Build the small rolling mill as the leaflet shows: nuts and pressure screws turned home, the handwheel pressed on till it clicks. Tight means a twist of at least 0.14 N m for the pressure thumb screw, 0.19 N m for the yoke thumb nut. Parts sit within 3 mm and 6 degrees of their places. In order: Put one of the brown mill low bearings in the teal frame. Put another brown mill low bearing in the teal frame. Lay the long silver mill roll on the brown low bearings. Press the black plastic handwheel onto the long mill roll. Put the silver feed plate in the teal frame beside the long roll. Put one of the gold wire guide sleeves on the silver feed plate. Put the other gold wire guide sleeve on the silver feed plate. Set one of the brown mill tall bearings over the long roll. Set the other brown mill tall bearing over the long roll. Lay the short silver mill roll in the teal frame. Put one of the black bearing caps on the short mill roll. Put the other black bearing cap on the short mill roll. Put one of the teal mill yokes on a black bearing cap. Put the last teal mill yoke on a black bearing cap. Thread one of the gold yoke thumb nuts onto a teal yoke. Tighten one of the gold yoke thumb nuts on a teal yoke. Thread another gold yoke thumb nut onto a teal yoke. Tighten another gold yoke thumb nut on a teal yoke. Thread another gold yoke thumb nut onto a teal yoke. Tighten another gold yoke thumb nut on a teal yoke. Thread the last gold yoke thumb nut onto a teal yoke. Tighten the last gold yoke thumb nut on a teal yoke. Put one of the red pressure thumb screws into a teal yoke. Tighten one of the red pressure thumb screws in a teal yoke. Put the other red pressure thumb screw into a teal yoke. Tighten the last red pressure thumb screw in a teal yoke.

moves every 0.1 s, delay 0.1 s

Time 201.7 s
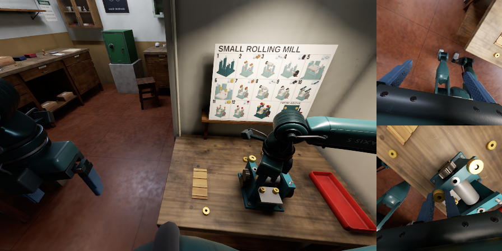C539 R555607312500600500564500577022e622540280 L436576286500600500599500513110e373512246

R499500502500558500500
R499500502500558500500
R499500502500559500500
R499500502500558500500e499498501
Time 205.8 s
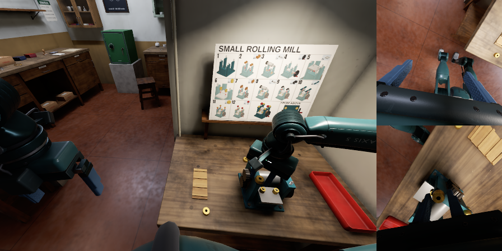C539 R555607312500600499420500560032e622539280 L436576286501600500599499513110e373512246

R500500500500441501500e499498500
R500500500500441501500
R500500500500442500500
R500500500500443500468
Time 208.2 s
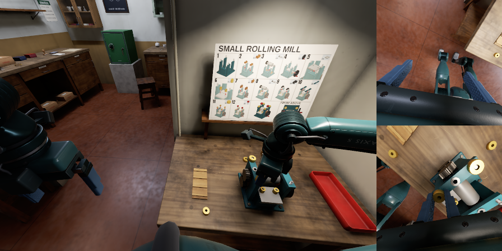C539 R555607312500600500564500577022e622539280 L436576286500600500599500513110e373512246

R499500502500559500500
R499500502500559500500e498499502
R499500502500559500500
R500500502500559500500
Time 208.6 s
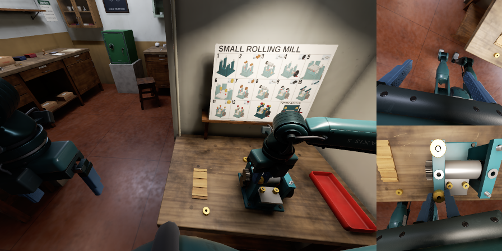C539 R555607312500600499600500503022e622540280 L436576286500600500599499513110e373513246

R500500502500558500500
R500500502500559500500e500499500
R500500502500558500500
R501500502500558499500
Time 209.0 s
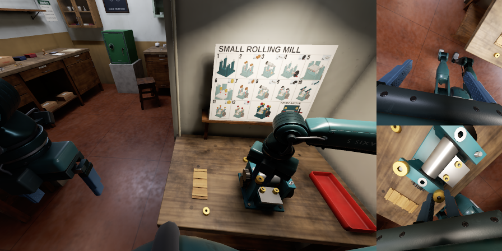C539 R555607312499600500569500427022e622540280 L436576286501600500599499513110e373512246

R501500502500559499500
R501500502500557500500e498499501
R501500501500539500500
R501500501499517500500
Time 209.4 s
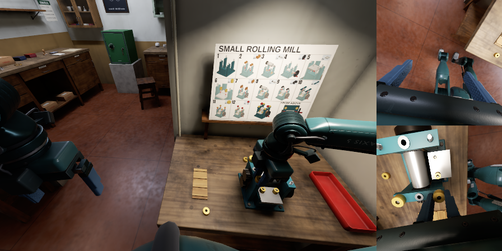C539 R555607312499600500494500400022e622540280 L436576286501600500599499513110e373512246

hold
hold
R501500501500500500510
hold
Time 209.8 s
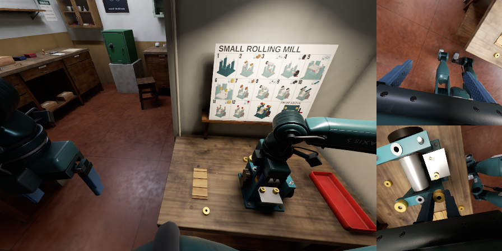C539 R555607312499600500487500401022e622540280 L436576286501600500599499513110e373512246

hold
hold
R500500500500498500500
R500500500500480500500
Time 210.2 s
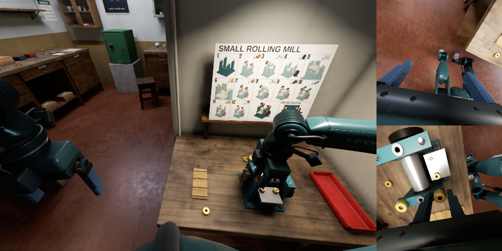C539 R555607312499600500487500401032e622540280 L436576286501600500599499513110e373512246

R500500500500458500500
R500500500500445500500
R500500500500441500500e499497501
R500500500500441500500
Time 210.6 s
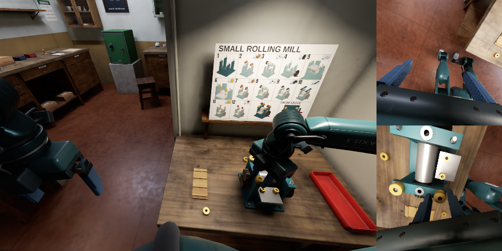C539 R555607312499600500545500411032e622540280 L436576286500600500599499513110e373512246

R500500500500440500500
R500500500500441500500
R500500500500440500500
R500500500500440501500e499497500
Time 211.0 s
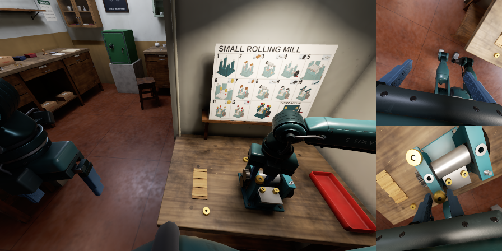C539 R555607312500600499597500476032e622540280 L436576286500600500599499513110e373512246

R500500500500440501500
R500500500501441500500
R500500500500442500500
R500500500500441500500
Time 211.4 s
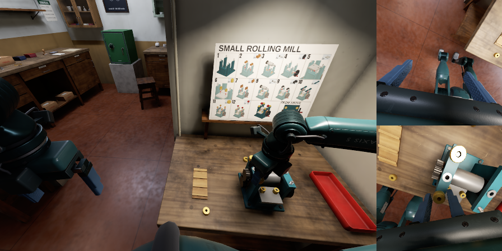C539 R555607312500600500581500558032e622539280 L436576286500600500599500513110e373512246

R500500500500441501500e499497500
R500500500500441501500
R500500500500441500500
R500500500500441500500
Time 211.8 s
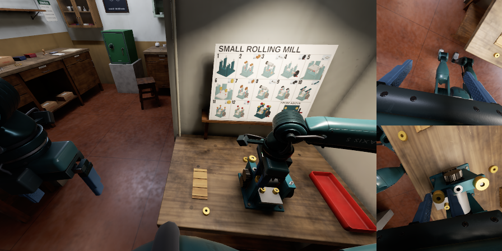C539 R555607312499600499509501600032e622539280 L436576286501600500599499513110e373512246

R500500500500441500500
R500500500500442500500e500497500
R500500500500441500500
R500499500500441501500
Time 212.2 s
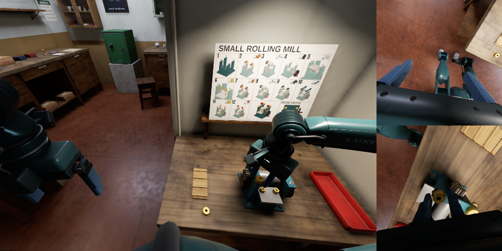C539 R555607312500600500431500573032e622539280 L436576286500600500599500513110e373512246

R500500500500442501468
R500500500500460500500
R500500500500482500500
hold
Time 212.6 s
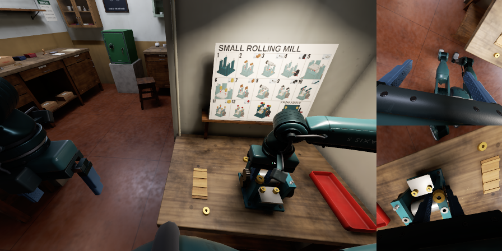C539 R555607312500600500401500513032e622539280 L436576286500600500599500513110e373512246

hold
hold
hold
hold
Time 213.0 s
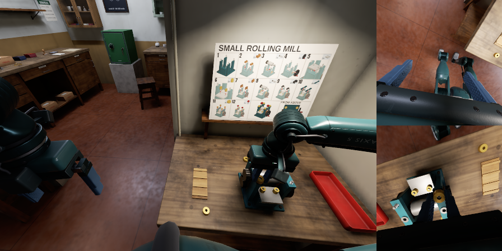C539 R555607312499600499401499513023e622539280 L436576286500600500599499513110e373512246

R500500500500502500500
R500500500500519500500e500497500
R500500500500542499500
R500500500500555499500
R499500500500558500500
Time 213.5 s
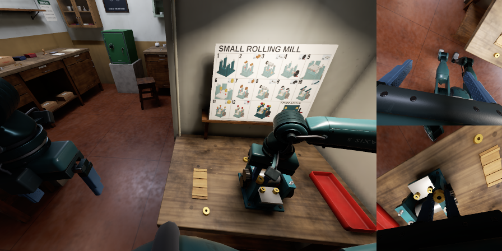C539 R555607312499600500409500541023e622539280 L436576286501600500599499513110e373512246

R499500500500560500500e500499500
R499500500500559500500
R499500501500560500500
R499500501499559500500
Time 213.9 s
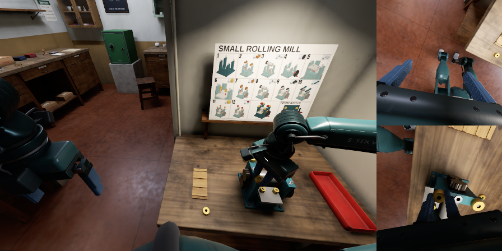C539 R555607312499600500470500596022e622539280 L436576286500600500599500513110e373512246

R499500501499559500500e498498502
R499501501500560500500
R499501501500560500500
R499501502500560500500
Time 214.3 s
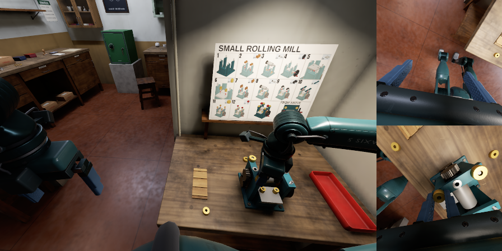C539 R555607312499600500553501585023e622539280 L436576286500600500599500513110e373512246

R499501502500560499500
R499501502500558500500e498498502
R500500502500544500500
R500500502500527500500
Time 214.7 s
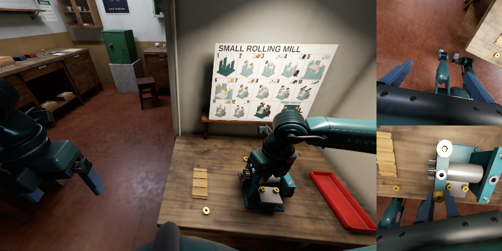C539 R555607312500600499599500515023e622539280 L436576286500600500599499513110e373512246

R500500502500517500500
R500500502500514500500
R500500502500514500500
R500500502500514500500
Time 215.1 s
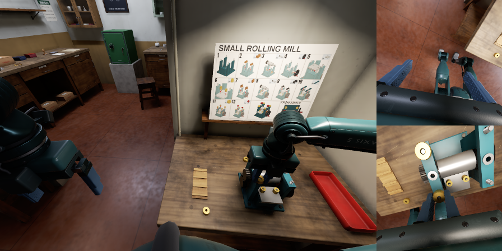C539 R555607312500600499599500484022e622539280 L436576286500600500599499513110e373512246

R500500502500513500500
R500500502500514500500
R500500502500514500500
R500500502500514500500
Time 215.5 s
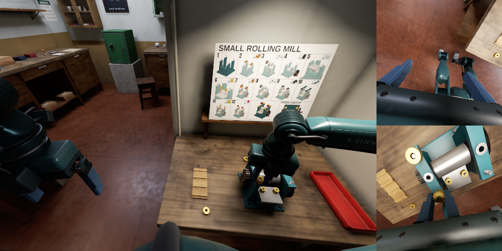C539 R555607312499600499593500464022e622539280 L436576286500600500599499513110e373512246

R500500502500514500500
R500500502500514500500
R500500502500511500500
R500500502500508500500
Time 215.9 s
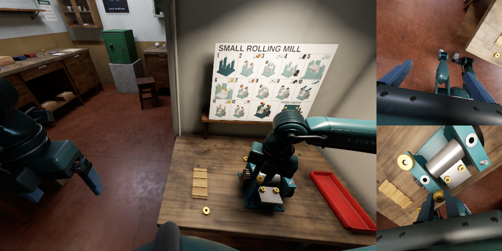C539 R555607312499600499585500447023e622540280 L436576286500600500599499513110e373512246

R500500502500506500500
R500500500500499500500
hold
hold
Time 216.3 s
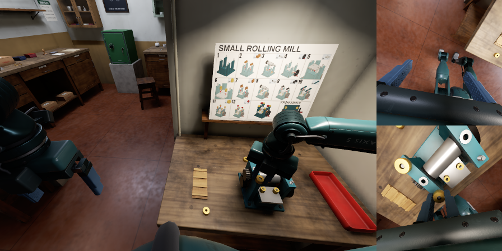C539 R555607312499600499581500441023e622540280 L436576286500600500599499513110e373512246

hold
hold
R500500500500499500510
hold
hold
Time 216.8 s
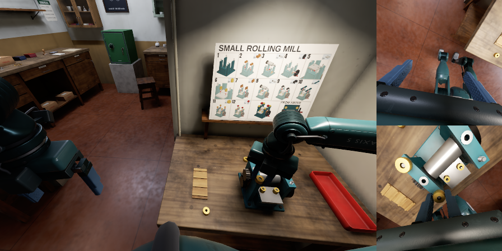C539 R555607312499600499582500442030e622540280 L436576286500600500599499513110e373512246

hold
R500498500
R500488500
R496478499500497500510
R478480494500485500500
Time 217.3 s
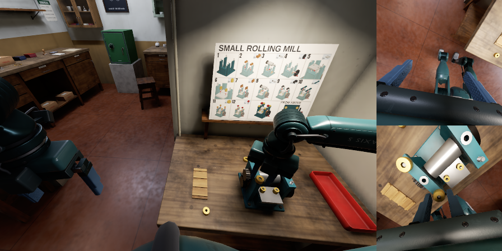C539 R555605312499600499582500443032e622539279 L436576286500600500599499513110e373512246

R458489490500471500500
R448501487500460500500e466491544
R447510486500454500500e458494546
R451517486500452500500e457500542
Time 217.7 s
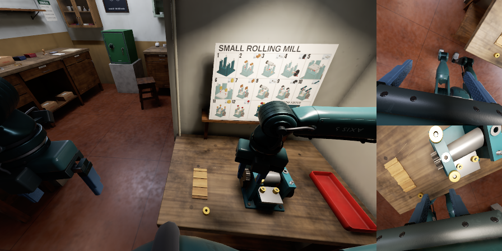C539 R541600308500600499597500476042e614536291 L436576286500600500599500513110e373512246

R456522488500452501500e458507535
R461531490500453501500e458513530
R466538492500454501500
R475542493500460501500
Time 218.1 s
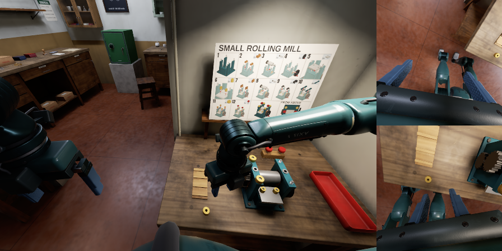C539 R522610303500600499590500544042e595538307 L436576286500600500599500513110e373512246

R486541496500469501500
R494532499501480501500
R498522500501488501500
R499511500
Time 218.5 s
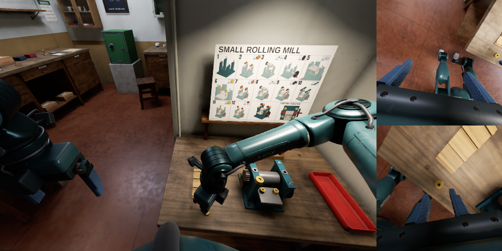C539 R515626300500600499559501580042e585548312 L436577286500600500599500513110e373513246

R500504500500499500500
hold
hold
R500510501
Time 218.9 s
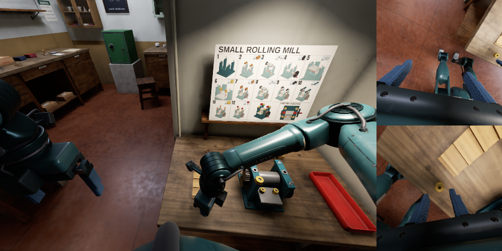C539 R514629300499600499555501583042e585549312 L436577286500600500599499513110e373513246

R500520502500501500500
R500524501
R500521500
R500516500
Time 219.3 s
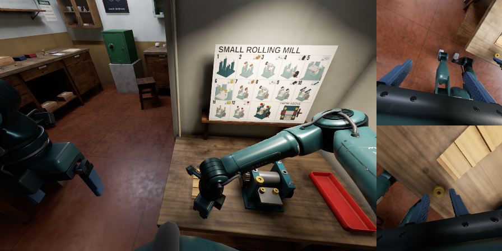C539 R514637301500600499556501583042e584553312 L436577286500600500599499513110e373513246

R500510500
R500506500
R500503500500500500460
R500501500500500500460
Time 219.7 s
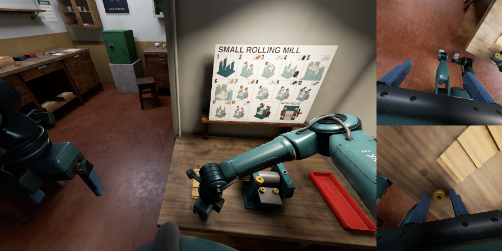C539 R514641301499600499556501583042e583556312 L436577286501600500599499513110e373513246

R500500500500500500460
R500500500
hold
hold
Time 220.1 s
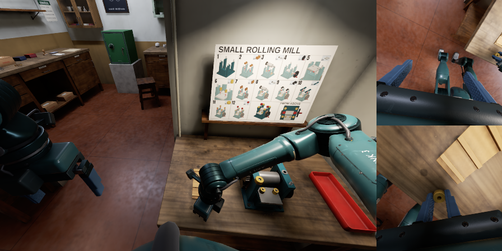C539 R514641301499600499556501583024e583557312 L436577286500600500599499513110e373513246

R500498500
R500488500
R500474500
R501457500500498500500e507472501
R504445501500494500500
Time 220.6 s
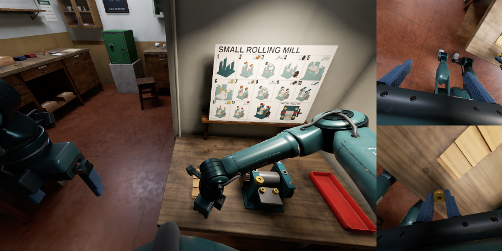C539 R514634301499600499556501583024e584554312 L436577286500600500599499513110e373513246

R509441502500480500500
R513443501499466500500
R519449502499457499500
R524457503500453499500
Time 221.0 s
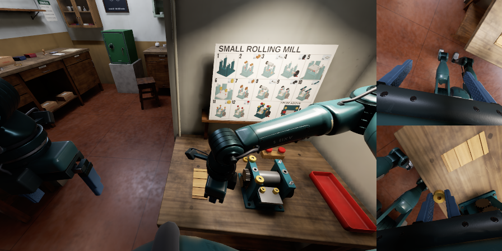C539 R519609302499600500524501597024e591538309 L436576286501600500599499513110e373512246

R530466504500452500500e531484476
R534474504499452500500e535489472
R537482505499452500500e535497469
R540489505500451500500e535505465
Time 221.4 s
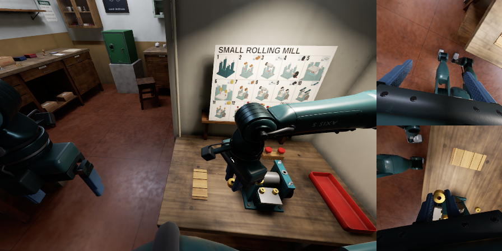C539 R532597303499600499456500590024e604532300 L436577286501600500599499513110e373513246

R542494505500451499500e533508464
R544498505500451499500e531509461
R547500506500451500500
R550501507500452500500
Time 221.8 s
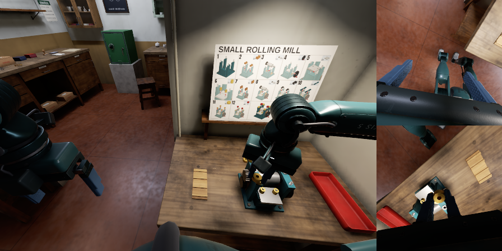C539 R549594306500600499409500541024e619534284 L436577286501600500599499513110e373513246

R555503507500456500500
R557506507500464499500
R551511506501478499500
R539516505
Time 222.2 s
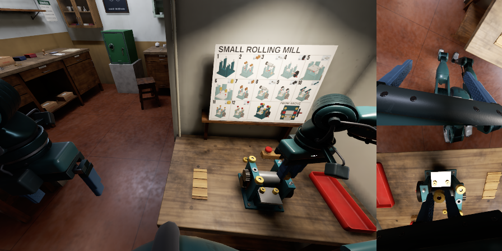C539 R572596309499600499401499485024e629541263 L436577286501600500599499513110e373513246

R522519504
R509518502
R501510501
hold
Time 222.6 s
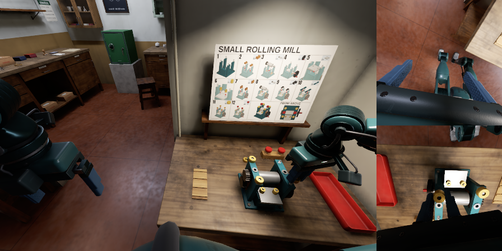C539 R580603310500600500402500482024e631543255 L436577286501600500599499513110e373513246

R499500500
hold
R500500500
hold
R500500500
R500501500
R500503500
R500504500
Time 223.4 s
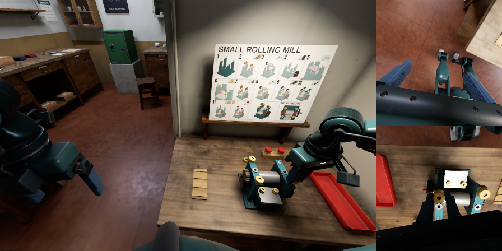C539 R580604310500600500402500482024e631543255 L436577286500600500599499513110e373513246

R500505500
R500506500
R500506500
R500505500
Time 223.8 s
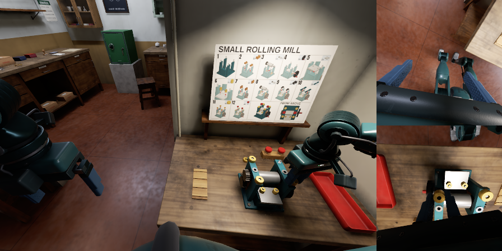C539 R580606310500600500402500482024e631544255 L436577286500600500599499513110e373513246

hold
hold
R500502500500523500500
R500502500500546500500
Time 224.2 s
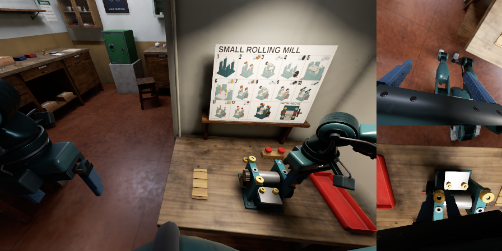C539 R580606310500600500401500484024e631544256 L436577286501600500599499513110e373513246

R500502500500557500500
R500502500500558500500
R500502500500558500500
R500502500500558500500
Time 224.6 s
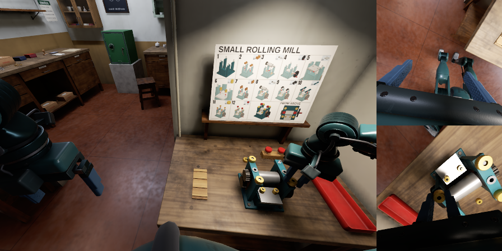C539 R580606310500600500420500560024e631544256 L436577286501600500599499513110e373513246

R500502500500558500500
R500502500500557500500
R500502500500558500500
R500502500500558500500
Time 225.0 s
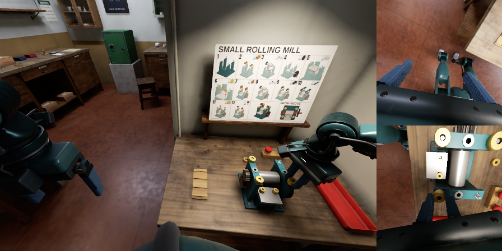C539 R580607310500600500490500600024e631544256 L436577286501600500599499513110e373513246

R500502500500558500500
R500502500500558500500
R500502500500558500500
R500502500500557500500
